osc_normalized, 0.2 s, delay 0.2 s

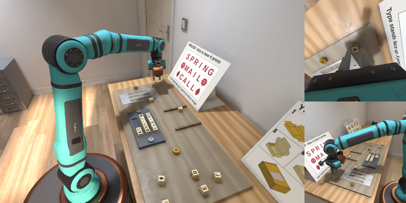R 531 494 890, 0 0 -100, 100 -2 0, 29. Camera 424 -503 1419, 6 81 -58, 100 -9 -2

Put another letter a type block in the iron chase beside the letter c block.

[-0.001, -0.003, -0.070, 0.000, 0.000, 0.000, 0.47]
